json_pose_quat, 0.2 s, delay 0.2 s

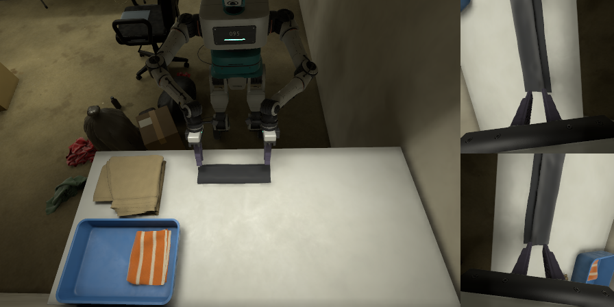R 697 -166 893, 45 0 -89, 89 1 45, 28. L 696 143 894, 45 0 -89, -89 0 -45, 25. Base. Camera 1192 35 1869, -48 -5 -88, -2 100 -5
{"right": {"position": [0.697, -0.166, 0.893], "rotation": [0.164, 0.686, 0.690, 0.163], "gripper": 0.028}, "left": {"position": [0.696, 0.143, 0.894], "rotation": [0.162, -0.689, 0.687, -0.162], "gripper": 0.025}, "base": [0.000, 0.000, 0.000]}

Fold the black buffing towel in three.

{"right": {"position": [0.696, -0.166, 0.880], "rotation": [0.218, 0.671, 0.674, 0.219], "gripper": 0.029}, "left": {"position": [0.694, 0.143, 0.880], "rotation": [0.218, -0.674, 0.672, -0.217], "gripper": 0.029}}
